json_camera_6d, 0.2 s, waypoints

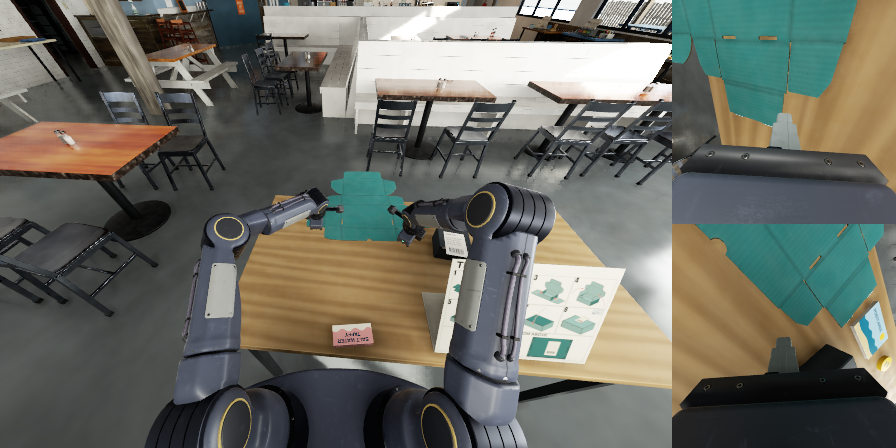R 283 57 872, 18 39 90, 61 -76 20, 0. L -77 -6 953, -4 31 95, -4 95 -32, 0. Base. Head 0 46. Camera 743, 0 -69 -72
{"right": {"position": [0.283, 0.057, 0.872], "rotation": [-0.768, -0.519, 0.376, 0.615, -0.762, 0.203], "gripper": 0.000}, "left": {"position": [-0.077, -0.006, 0.953], "rotation": [0.998, 0.050, 0.028, -0.039, 0.948, -0.316], "gripper": 0.000}, "base": [0.000, 0.000, 0.000], "head": [0.002, 0.801]}

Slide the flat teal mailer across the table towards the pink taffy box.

{"right": {"position": [0.312, 0.033, 0.905], "rotation": [-0.920, -0.307, 0.243, 0.370, -0.886, 0.281], "gripper": 0.000}, "left": {"position": [-0.077, -0.006, 0.954], "rotation": [0.998, 0.050, 0.028, -0.039, 0.948, -0.317], "gripper": 0.000}, "base": [0.000, 0.000, 0.000], "head": [0.003, 0.801]}
